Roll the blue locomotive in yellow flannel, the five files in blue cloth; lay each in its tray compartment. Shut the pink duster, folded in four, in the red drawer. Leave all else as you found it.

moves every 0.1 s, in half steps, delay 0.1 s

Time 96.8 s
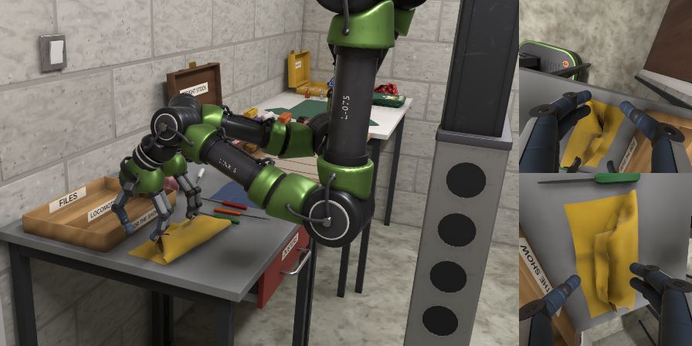C519 R461630548517598490585480452069t500456646i512542647m488542647e550585561 L449623505500600500402500520040t500529646i512472647m488472647e540590463

R542502487518500530500
R542502487518500530500
R538502489516500528500
R532502492512500522500
R522500494508500516500
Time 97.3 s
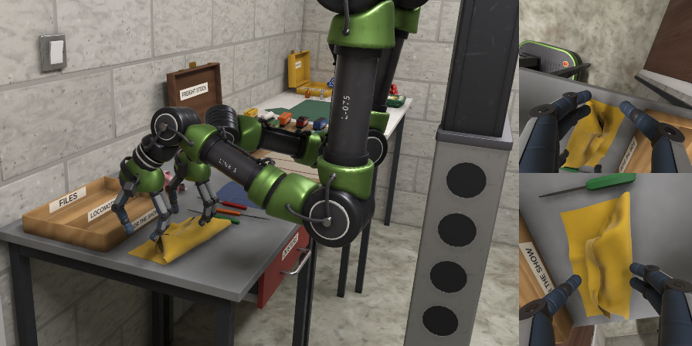C519 R469630546494600504587507451068t500457646i512542647m488542647e568589563 L449623505500600500402500520040t500529646i512472647m488472647e540590463

hold
R506500498502500504500
hold
hold
hold
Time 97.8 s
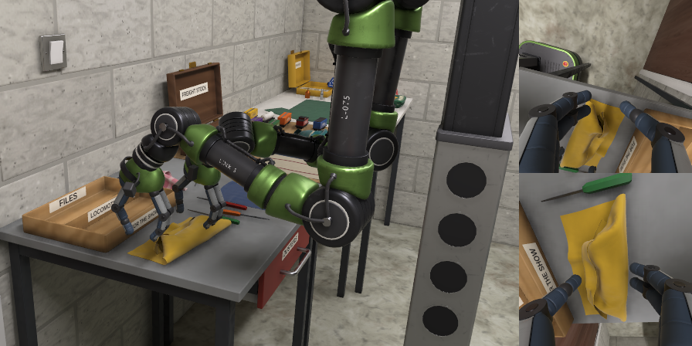C519 R471630545487599507586515451068t500457646i512542647m488542647e573590564 L449623505500600500402500520040t500529646i512472647m488472647e540590463

hold
R502504500
R502510500
R502512500
R502514500
R502512500
R502512500
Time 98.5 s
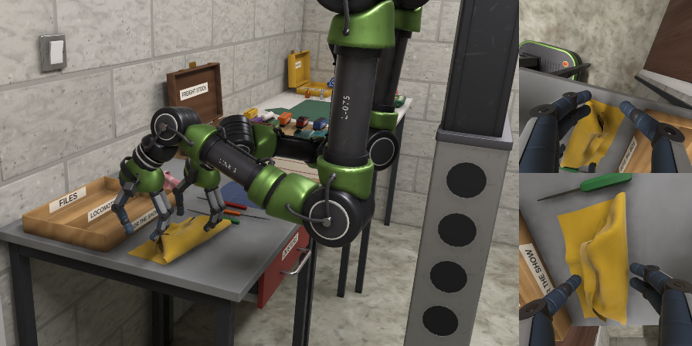C519 R471632545487599508586515451068t500457646i512542647m488542647e573590564 L449623505500600500402500520040t500529646i512472647m488472647e540590463

R502512500
R504514500
R504514500
R502514500
R502512500
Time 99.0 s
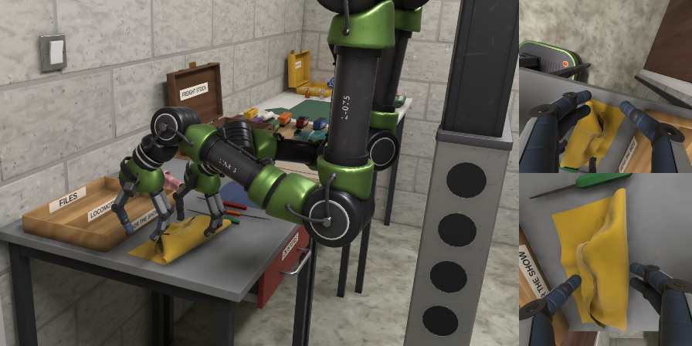C519 R471636545487599508586515451068t500457646i512542647m488542647e574590565 L449623505500600500402500520040t500529646i512472647m488472647e540590463

R502512500
R502512500
R502514500
R502512500
R502512500
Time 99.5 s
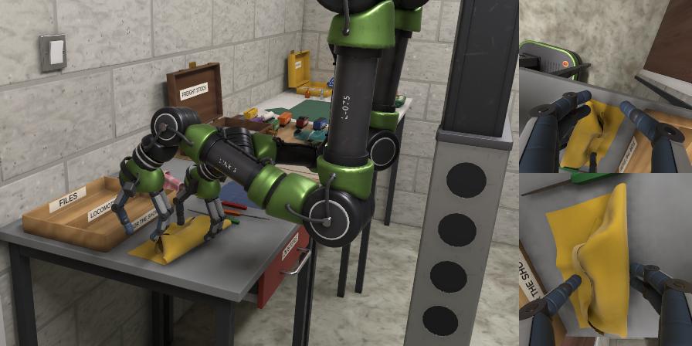C519 R471639545487599508586515451068t500457646i512542647m488542647e574590565 L449623505500600500402500520040t500529646i512472647m488472647e540590463

R502510500
hold
hold
hold
hold
R504500498502498502500t500505500i500495500m500495500
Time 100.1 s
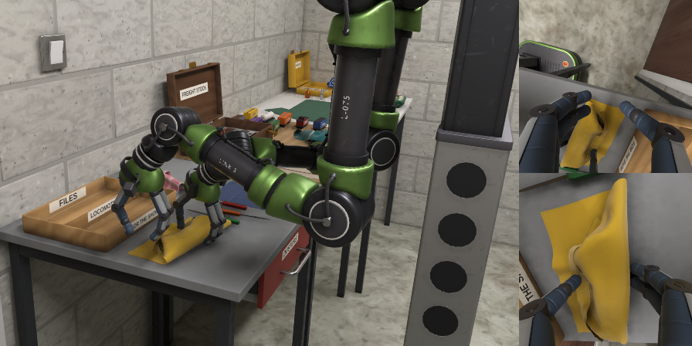C519 R471641545487599507586515451068t500457646i512542647m488542647e574590565 L449623505500600500402500520040t500529646i512472647m488472647e540590463

Rt500509500i500491500m500491500
R504500498t500512500i500488500m500488500
R504500498t500503499i500498500m500498500
Rt500509498i500493499m500493499
Rt500514496i500488498m500489498
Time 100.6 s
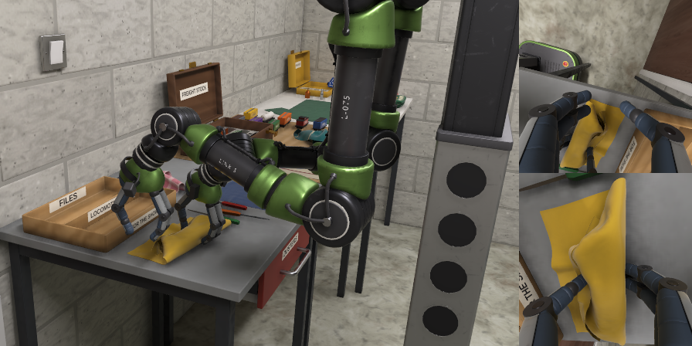C519 R472641545486599508586516452050t500466645i512533647m488533647e575590565 L449623505500600500402500520040t500529646i512472647m488472647e540590463

Rt500516496i500486497m500487497
Rt500514497i500488498m500488498
Ri500488498
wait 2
R500496500496500494500i500487497 L506498502500500502500t500508500i500492500m500492500
R500494500492500488500m500487497 L512498504502502506500t500510500i500490500m500490500
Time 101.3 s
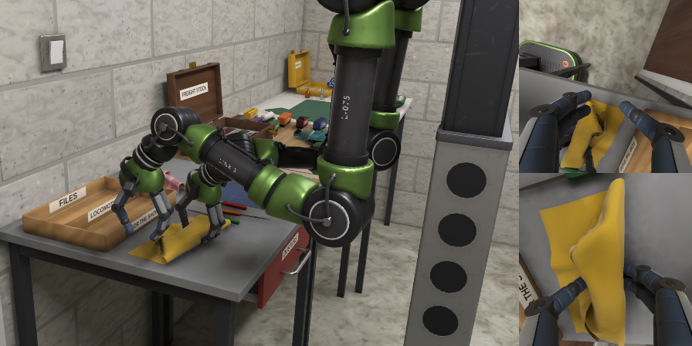C519 R472641545486599508586516452043t500471644i512531646m488530646e575590565 L449623505500600500402500520040t500529646i512472647m488472647e540590463

R500492500490498484500 L522498510502504510500
R500492502488496482500 L530498514504504516500
R502492500488496478500t500514496 L540498517506504522500
R500490502486496476500 L546496519508506526500
R500490500486494472500 L550496521508506526500
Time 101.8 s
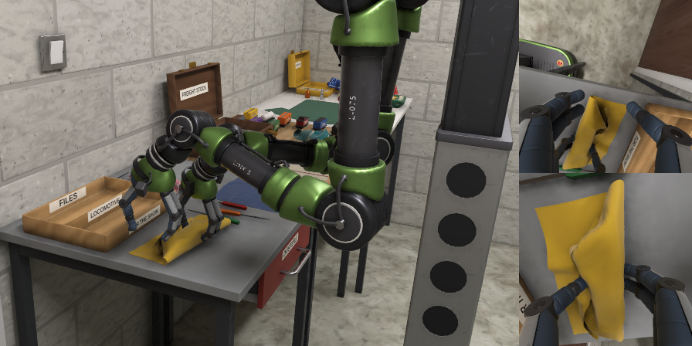C519 R472640545498600501588502453042t500471645i512530646m488530646e570589564 L453622507491600502403491522059t500539646i512463647m488463647e547589459

R500490502484494470500 L550496521506506526500
R500492500484494470500 L548496521508506528500
R498492502484494468500 L546498523508506528500
R498492502486494468500 L544502527508506528500
R498492502486494468500 L542504529508506526500
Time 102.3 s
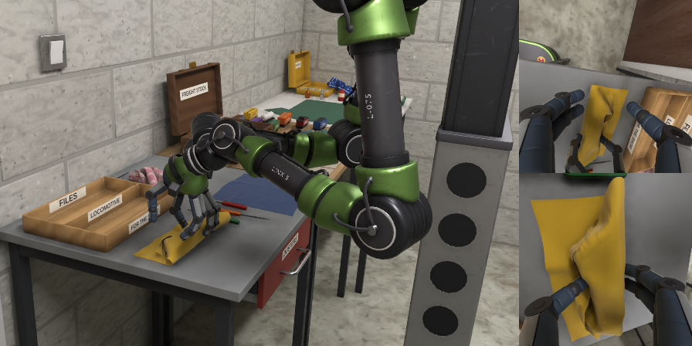C519 R472639545521597490588477458042t500471644i512530646m488530646e560588562 L463622512471595508408470525059t500539646i512462647m488462647e559586445

R500494500486494468500 L539510533508506526500
R500494500486496470500 L537512535508506526500
R500496500486496470500 L535514539510506528500
R500496502488496472500 L535514539510506528500
R500496502488496474500 L531514538510506524500
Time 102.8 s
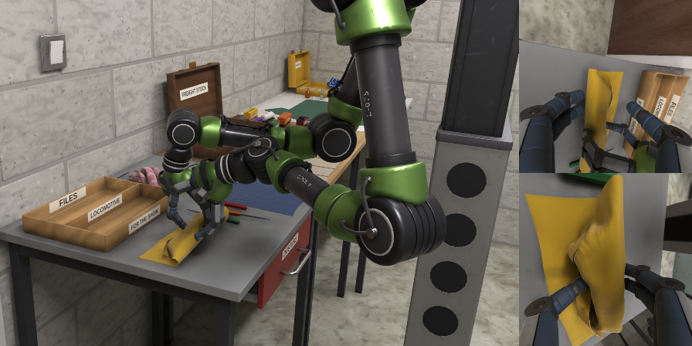C519 R472638544544588481580452465042t500471644i512530646m488530646e547584562 L470624520452587515417450527060t500539646i512462647m488462647e557583434

R500496500490496476500 L527512534508504522500
R500496500490496480500 L520508526506502516500
R500496500492496484500 L514504518504502512500
R502496502496498490500
R502496500 L506500504
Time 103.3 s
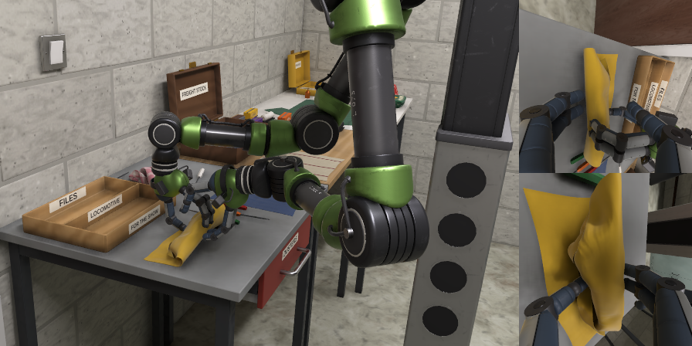C519 R472637544559577476572436472042t500471644i512529646m488529646e538580562 L475626527440577521427437526060t500539646i512462647m488462647e550582430

hold
hold
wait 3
L502498500
L502500500t500497500i500502500m500502500
L502506502t500493499i500505499m500505499
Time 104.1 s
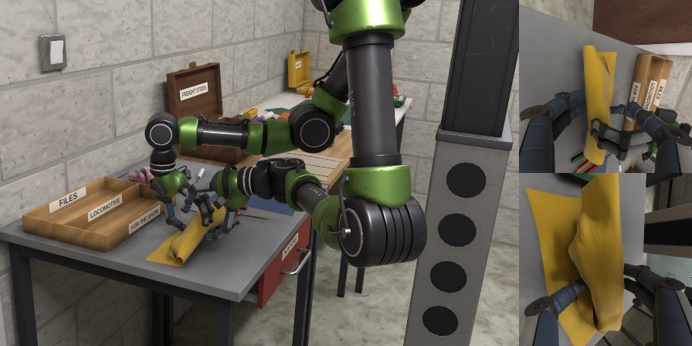C519 R472637544561576476570435472042t500471644i512529646m488529646e537579562 L475626527440577521428436526059t500539646i512462647m488462647e550582430

L502510502500502500500t500497499i500503499m500503499
L502512504t500501500i500500499m500500499
L502512504500502500500i500498500m500498500
L504512504
L502512504500502500500
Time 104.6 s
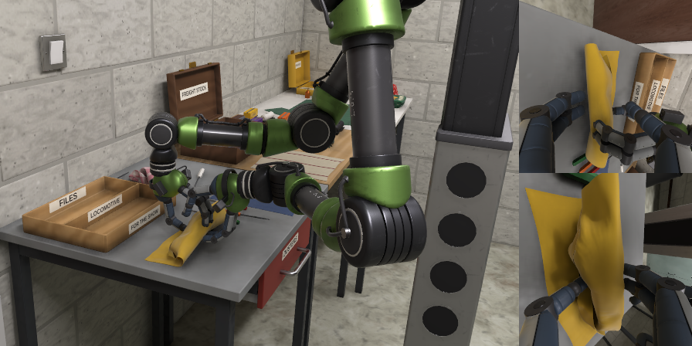C519 R472637544561576476570435472042t500471644i512529646m488529646e537579562 L475629528440577522428436526055t500537645i512464646m488464646e550583430

L500512504
L498512506
L498510506
L498510506
L498512506
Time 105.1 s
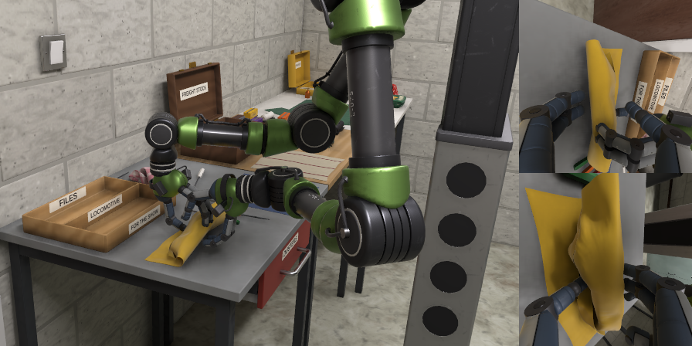C519 R472637544561576476570435472042t500471644i512529646m488529646e537580562 L475631529440577523428436527056t500537645i512464646m488464646e550583432

L498512506
L498512506
L496510504
L496510504
L494508504
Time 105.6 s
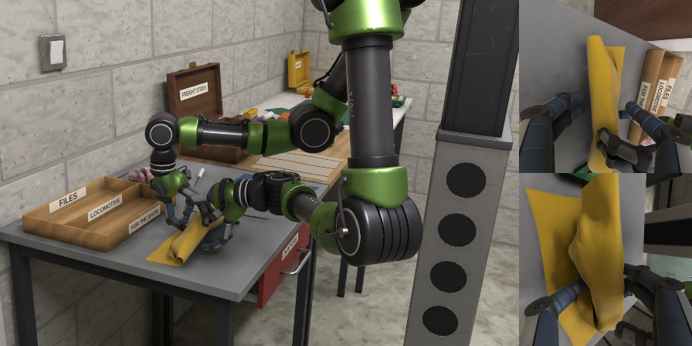C519 R472637544561576476570435472042t500471644i512529646m488529646e537580562 L474634530440577522428436527056t500537645i512464646m488464646e549584433

L494510504
L494510504
L494510504
L494508504
hold
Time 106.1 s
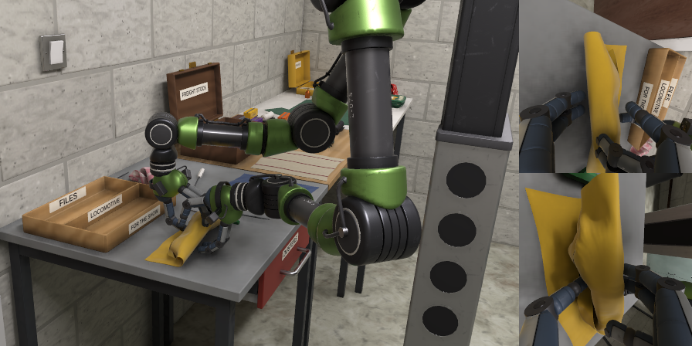C519 R472637544561576476570435472042t500471644i512529646m488529646e537580562 L472637531440577523428436527056t500537645i512464646m488464646e550584435

hold
hold
L500500500500500502500t500498500i500502500m500502500
Lt500491500i500509500m500509500
L498500502t500488500i500512500m500512500
L496502502t500495500i500505500m500505500
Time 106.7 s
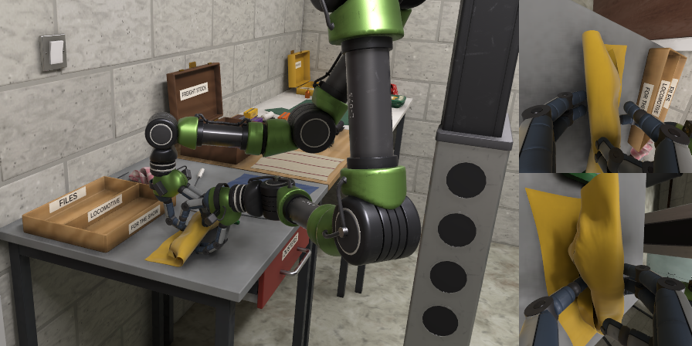C519 R472637544561576476570435472042t500471644i512529646m488529646e537580562 L471637531440577522428436527047t500532645i512468646m488468646e550585436

L496502504t500495500i500505500m500505500
L496502502t500495500i500505500m500505500
L498500502i500505500
Lt500495500i500505500m500505500
Lt500495500i500505500m500505500
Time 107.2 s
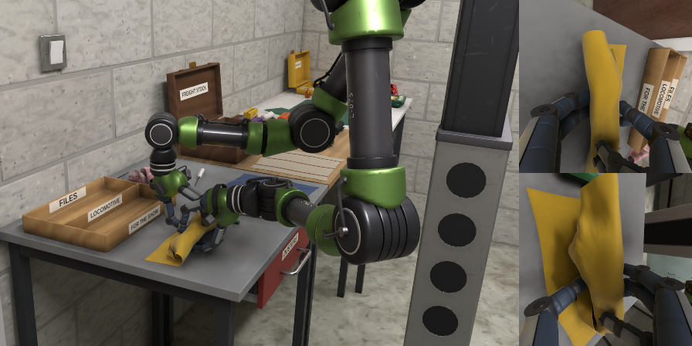C519 R472637544561576476570435472042t500471644i512529646m488529646e537579562 L470638531440577523428436527031t500524646i512475647m488476647e550585437

Lt500495500i500505500m500505500
Lt500494500i500506500m500506500
Lt500499499i500507499m500507499
Lm500502499
Lt500492498i500506498m500506498
